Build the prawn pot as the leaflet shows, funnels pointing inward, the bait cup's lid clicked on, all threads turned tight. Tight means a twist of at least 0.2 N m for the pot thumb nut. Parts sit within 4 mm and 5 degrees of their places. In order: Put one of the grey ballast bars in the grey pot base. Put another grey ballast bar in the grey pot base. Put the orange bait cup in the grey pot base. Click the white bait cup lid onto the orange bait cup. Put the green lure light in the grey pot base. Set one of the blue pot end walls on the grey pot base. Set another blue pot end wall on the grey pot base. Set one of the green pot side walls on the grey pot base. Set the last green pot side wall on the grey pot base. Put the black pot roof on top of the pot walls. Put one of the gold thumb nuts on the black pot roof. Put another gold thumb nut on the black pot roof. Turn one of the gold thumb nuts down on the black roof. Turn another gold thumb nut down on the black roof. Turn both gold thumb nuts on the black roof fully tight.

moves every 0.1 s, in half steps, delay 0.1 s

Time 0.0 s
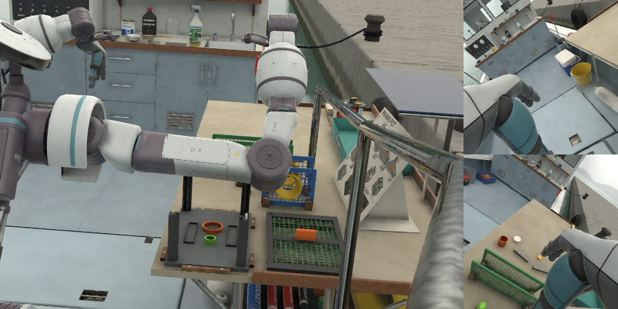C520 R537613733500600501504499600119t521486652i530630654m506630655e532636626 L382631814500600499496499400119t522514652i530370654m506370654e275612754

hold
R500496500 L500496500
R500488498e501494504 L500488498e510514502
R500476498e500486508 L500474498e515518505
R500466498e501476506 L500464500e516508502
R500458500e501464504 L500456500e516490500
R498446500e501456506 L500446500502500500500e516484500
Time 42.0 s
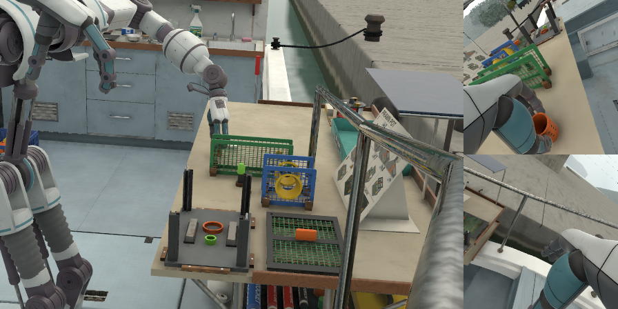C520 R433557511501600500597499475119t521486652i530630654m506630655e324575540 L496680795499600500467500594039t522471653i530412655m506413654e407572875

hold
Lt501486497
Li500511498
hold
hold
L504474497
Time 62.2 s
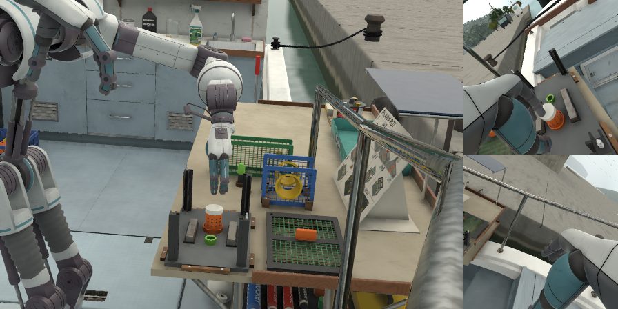C520 R433558511501600500597499475119t521486652i530630654m506630655e324575540 L498660651501600497482503598038t521472653i530414655m505413654e485604789

L511482628500434502500t500501500i501500500e456498615
L515484625500430502500t500501500i500501500e454500603
L517488627503428504500t500500501i500499500e453498593
L523492628503426504500t500499500e453498581
L529496627502426502500e455494572
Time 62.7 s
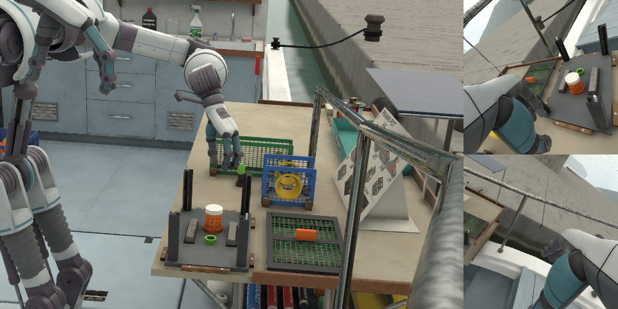C520 R433558511501600500597499475119t521486652i530630654m506630655e324575540 L501656680501600497435503576037t521472653i530415655m505414654e474603818

L537506626502428502500e460496561
L545512622505432503500e465496555
L556518614505440503500e467494546
L561524608504446501500e470494537
L553532586504458501500
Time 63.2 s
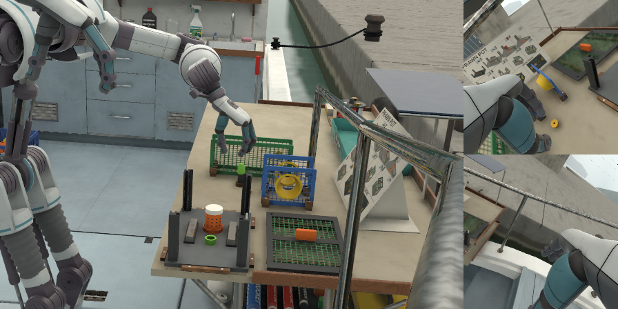C520 R433557511501600500597499475119t521486652i530630654m506630655e324575540 L510656711500600498404500527036t521470653i530414655m505414654e463601834

L539534562504472501500
L524526533502486502500
hold
hold
hold
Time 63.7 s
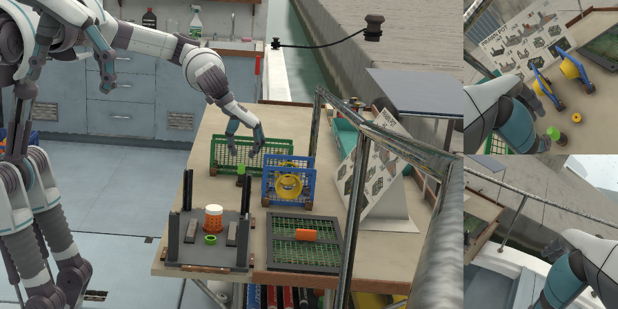C520 R433557511501600499597499475119t521486652i530630654m506630655e324575540 L519662725499600499400499505036t521470653i530414655m505414654e459602839

hold
L497522496
L497542494
L495554495
L499546496500500498500t500499500i500502500m500501500
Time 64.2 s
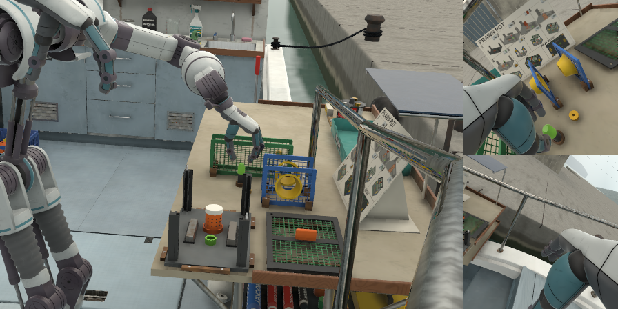C520 R433558511501600499597499475119t521486652i530630654m506630655e324575540 L518666724499600500400499505036t521470653i530414655m505414654e459604838

L499540496t500496500i500506500m500505500e499512496
L498538498t500492500i500509500m500508500
R500500500 L498524500t500490500i500506500m500510500
Lt500491500i500506500m500505500
Lt500497500i500504500m500504500
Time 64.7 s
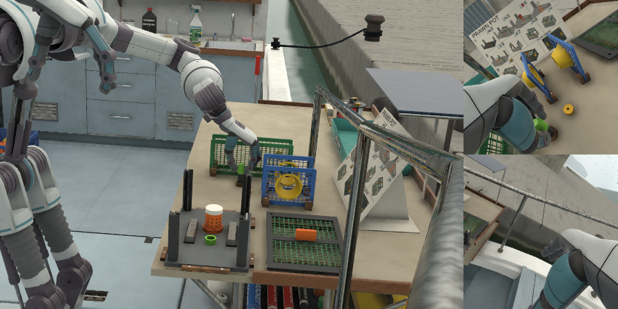C520 R433558511501600500597499475119t521486652i530630654m506630655e324575540 L518676723499600500400499505019t522462653i530422655m505423654e459608837

Lt500502500i500502500m501500500
L500500500t500496498i500504498m500502499
Lt501488497i500507498m500503499
Lt502483495i500509497m500505498
Lt501490497i499506498m500503499
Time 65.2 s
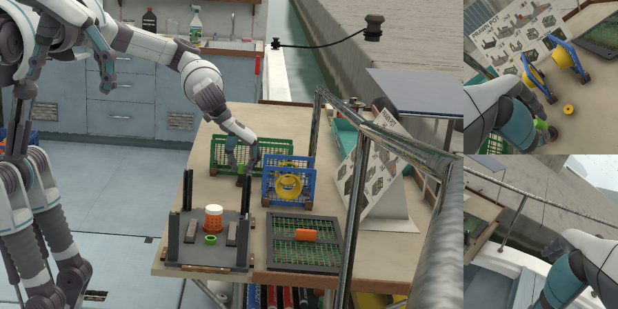C520 R433558511501600500597499475119t521486652i530630654m506630655e324575540 L518676723499600500400500505015t521460653i530425655m506424654e459608837

Lt501491498i499507498m500504499
hold
hold
L498476498
L492454489
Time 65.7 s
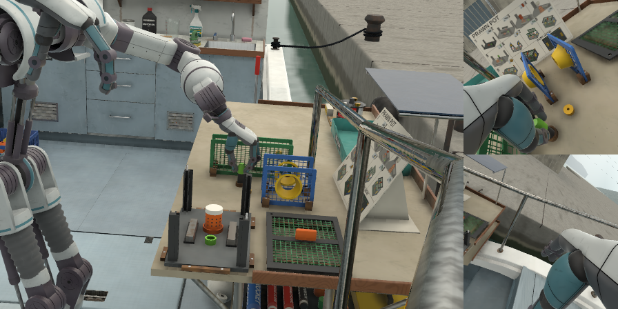C520 R433558511501600500597499475119t521486652i530630654m506630655e324575540 L518676723499600500400499505015t521460653i530425655m505425654e459608837

L476442455t501489497i500508498
L456450420m501504498e545506442
L448456393t501488496i500508497e561514415
L454456382t501487496i499509497m501505498e564516398
L459460377t501485496e564520384
